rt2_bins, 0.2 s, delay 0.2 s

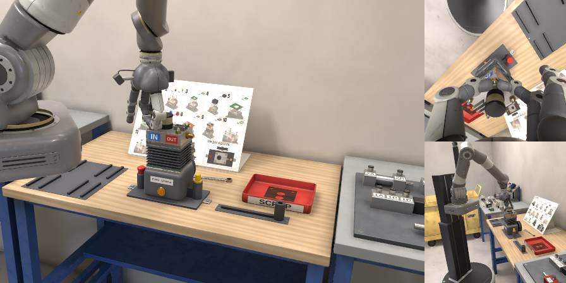R 396 216 999, 0 0 -100, -4 100 0, 6, tips 0 -17 159, 30 99 174, 0 13 161, -30 105 172. Base. Camera 46 -879 1354, 42 85 -33, 90 -43 4

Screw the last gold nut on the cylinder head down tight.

0 128 128 128 128 128 128 255 128 128 128 128 127 128 128 128 128 128 129 127 128 128 128
